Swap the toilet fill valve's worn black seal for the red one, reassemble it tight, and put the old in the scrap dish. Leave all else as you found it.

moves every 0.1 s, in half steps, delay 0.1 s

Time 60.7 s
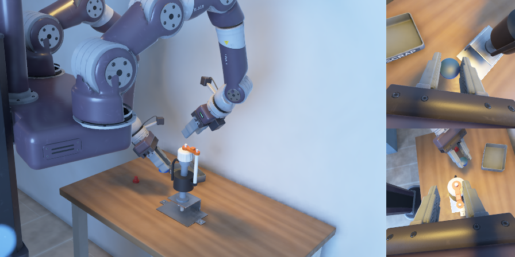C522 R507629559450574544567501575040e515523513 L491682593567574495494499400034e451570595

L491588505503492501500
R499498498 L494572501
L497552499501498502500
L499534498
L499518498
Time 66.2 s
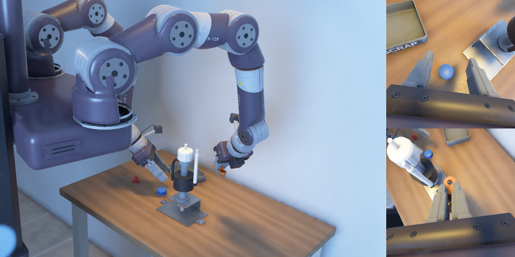C522 R531659554475573563593501536011e529552506 L490684594567574498498500400058e450572594

R519614496501534497500
R516614495501534497500
R513608495499532498500
R509596495499524498500
R505580497501514497500
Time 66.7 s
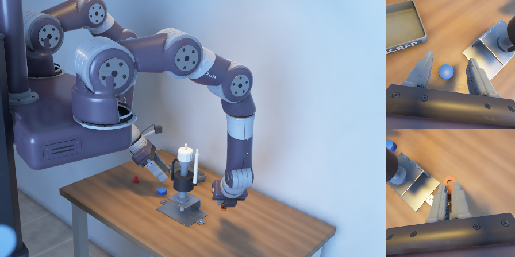C522 R536691552495574567600501506011e526580504 L490684594567574498498500400058e450572594

R502558499
R499540498499502498500
R499522498
hold
hold
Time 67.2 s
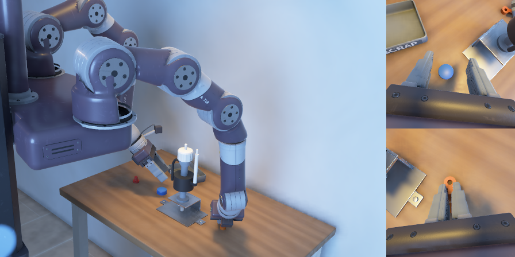C522 R537700552498574567600500503011e524589503 L490684594567574498498500400058e450572594

hold
R496500500500500500540
R496500500500500500540
R496498500500498500540
R496494498500498500540
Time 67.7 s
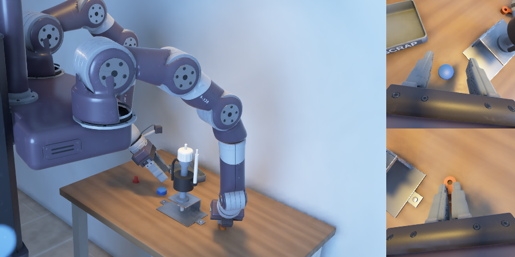C522 R536700552497574567600500504011e524589503 L490684594567574498498500400058e450572594

R496474498502500499540
R496448498500500500540
R493422495496502500515
R485404490489502502500
R478396485482502501500
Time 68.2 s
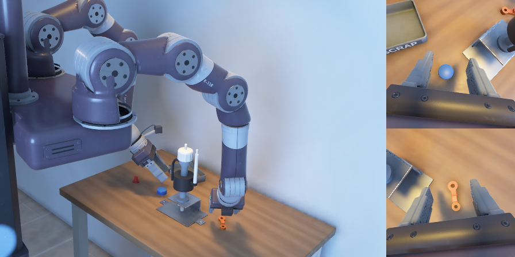C522 R535685551498576564600500502066e526572506 L490684594567574498498500400058e450572594

R474390483478504501500
R470392480476504502500
R469392479476504502500
R467394480474504503500
R465394483473504502500
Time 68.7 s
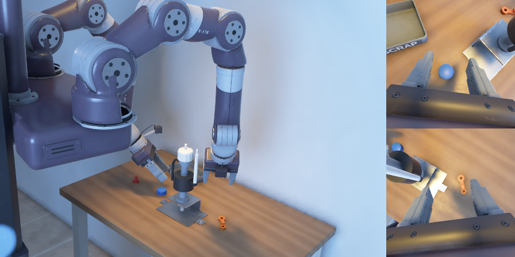C522 R528657546500588547600501498066e519536510 L490684594567574498498500400058e450572594

R459398494469506502500
R454408504467506503500
R460438512473504502500
R470470515482502501500
R477486516487502501500
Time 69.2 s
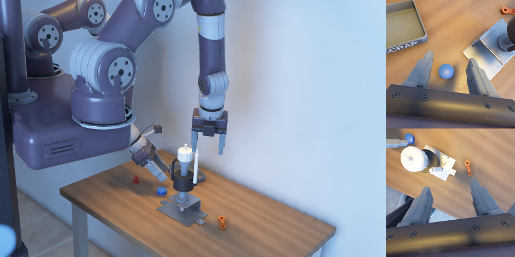C522 R518637548500597524600501493066e506514517 L490684594567574498498500400058e450572594

R479488515489502502500
R477486516489502502500
R477486516489502502500
R474490522487504501500
R466500536484504500500
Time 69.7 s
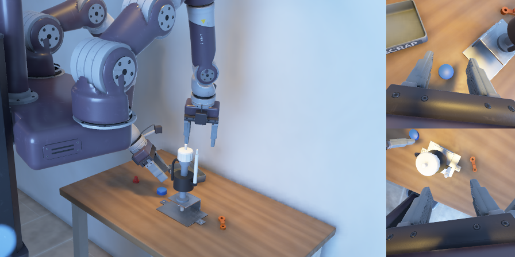C522 R513634553499599515600502491066e499512522 L490684594567574498498500400058e450572594

R459506549479506500500
R464508549481506499500
R472510539486504499500
R481508523493502500500
hold
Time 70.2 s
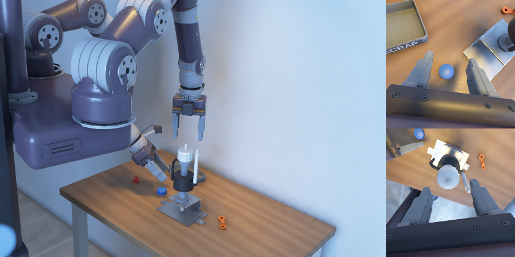C522 R504637565500600500599500488066e491518531 L490684594567574498498500400058e450572594

hold
hold
hold
R499516498
R498534497
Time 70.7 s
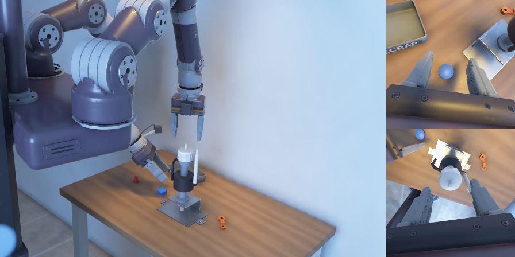C522 R504639565500600500599500488066e491519532 L490684594567574498498500400058e450572594

R497546495
R498546497
R498542497
R498534497
R500518496
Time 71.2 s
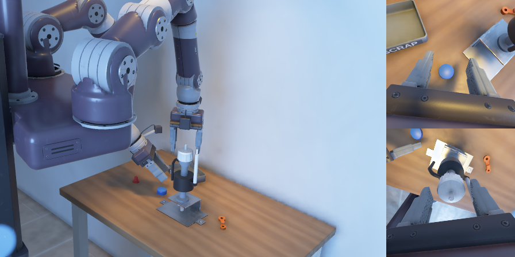C522 R504650564500600500599500488066e492528536 L490684594567574498498500400058e450572594

hold
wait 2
R499498498
R499498498500500500460
R499498498500500500460
R499498498500500500460
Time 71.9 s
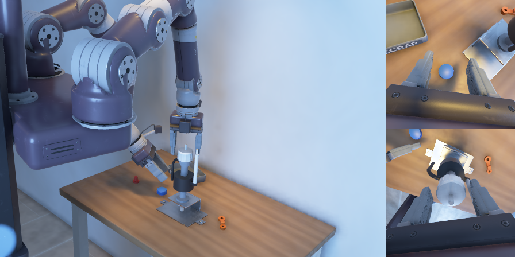C522 R504651564500600500599500488048e493529536 L490684594567574498498500400058e450572594

R498498497500500500490
R498498497500496500490
R498498497500474500490
R498498497500448500500
R498498497500420500500
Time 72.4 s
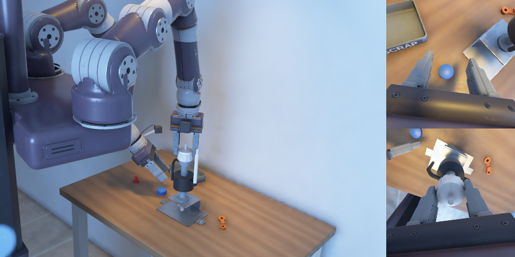C522 R504651564500600500600500506047e493529536 L490684594567574498498500400058e450572594

R498498497499400498500
R498498497499392498500
R499498498499392498500
R499498498499390498500
R499498498499392498500
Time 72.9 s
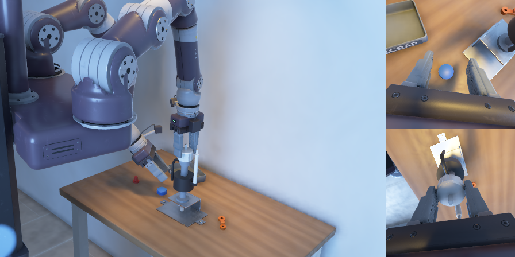C522 R504651564499600500560500580047e493529536 L490684594567574498498500400058e450572594

R499498498499392498500
R499498498501390497500
R499498498499390498500
R499498498499390498500
R499498498499390498500
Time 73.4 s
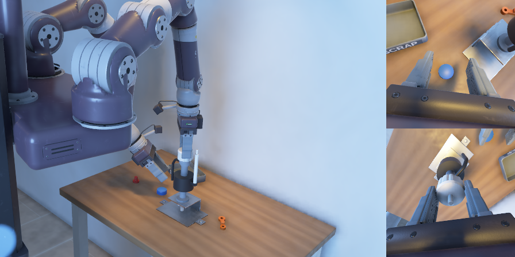C522 R504650564500600500465500594047e492529536 L490684594567574498498500400058e450572594

R499498498499390498500
R499498498499392498500
R499498498499392498500
R499498498501392497500
R497498499501390497500
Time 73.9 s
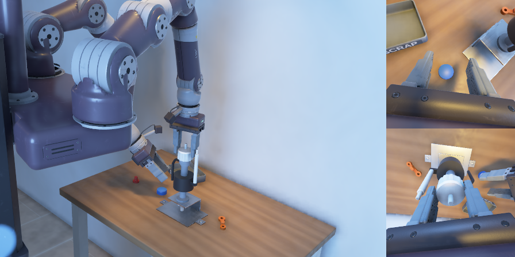C522 R504650564499600500402499520047e493529535 L490684594567574498498500400058e450572594

R497498499501390497500
R497498499501390497500
R497498499501392497500
R497496499501392497500
R497496499501392497500
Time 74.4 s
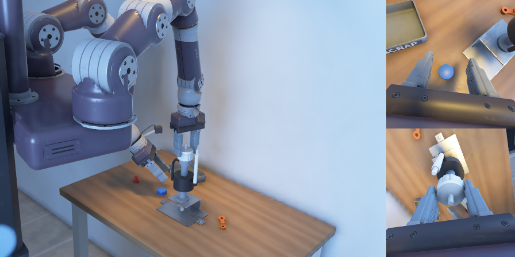C522 R504650564498600500431499428047e493529535 L490684594567574498498500400058e450572594

R497496499502392496500
R497496499502392496500
R497496499501390497500
R497496499502390499500
R497496499502392499500
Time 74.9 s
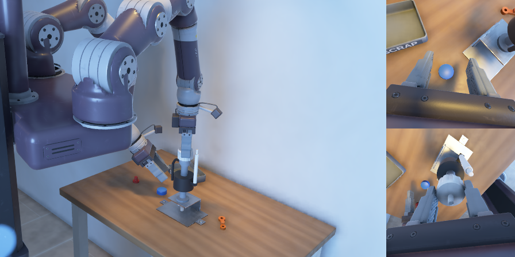C522 R504650564500600499524499403047e492529535 L490684594567574498498500400058e450572594

R496496498502410499500
R496498498502434499500
R496498498500462500500
hold
hold
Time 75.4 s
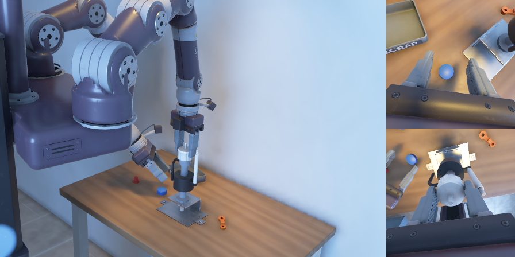C522 R504650564500600500576500435047e492528535 L490684594567574498498500400058e450572594

hold
R496498498500502500510
R496498498500502500506
hold
hold
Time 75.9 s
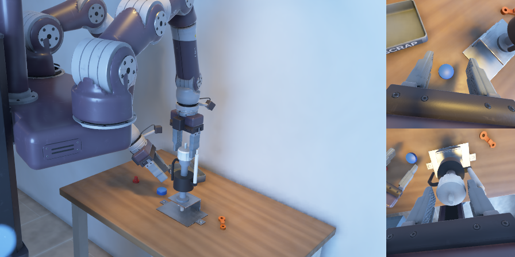C522 R504650564500600500575500434053e492528535 L490684594567574498498500400058e450572594

R501492497501508502500
R502478496501522502500
R501476497500540500500
R499486498500554500500
R498496497500574500500
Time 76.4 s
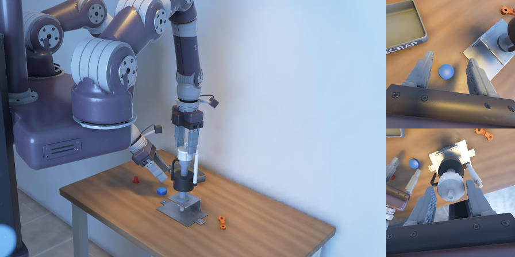C522 R504646564500600500555500417053e492526534 L490684594567574498498500400058e450572594

R501498497502596499500
R501498497503612501500
R499498498501614502500
R499498498501616502500
R498498497500618500500
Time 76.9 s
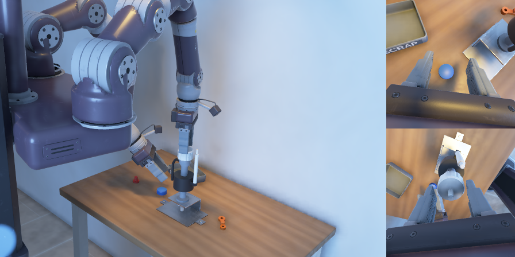C522 R504646564500600500451500413053e492526534 L490684594567574498498500400058e450572594

R500498496500616500500
R501498497501618502500
R501498497501616502500
R499500498501616502500
R499500498501618502500
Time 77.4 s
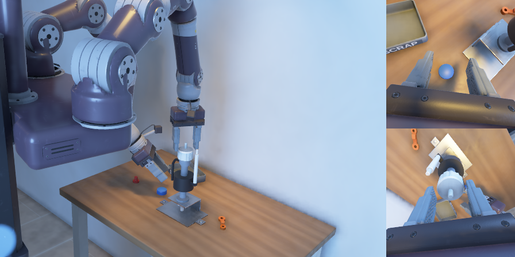C522 R504646564500600500400500502053e492526534 L490684594567574498498500400058e450572594

R498498497500618500500
R500496496500616500500
R499498498503616501500
R499498498503618501500
R501498497501618502500
